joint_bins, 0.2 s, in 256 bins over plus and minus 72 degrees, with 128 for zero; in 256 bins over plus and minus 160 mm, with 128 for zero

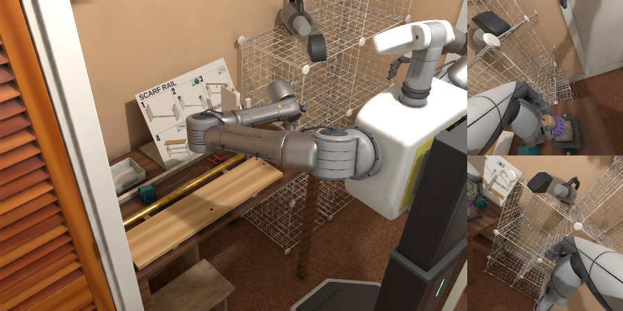R joints 35 139 -81 131 -31 5 137, 355 -511 240, 0 0 -100, 100 0 0, 104, tips 9 -10 133, 25 112 135, 7 113 135, -11 113 131. L joints 72 35 -82 117 49 -54 44, 533 -94 122, -1 1 -100, -46 89 1, 21, tips 15 -31 134, 25 -67 136, 7 -68 136, -11 -62 131. Torso joints 710. Base. Camera -406 933 1107, 61 -49 -63, -63 -77 -1

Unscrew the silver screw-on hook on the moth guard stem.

128 128 128 128 128 128 128 255 128 128 128 128 128 128 128 128 128 128 128 128 122 119 131 130 110 96 168 15 128 128 128 128 128 128 128 128 128 128 128 128 128 128 128 128
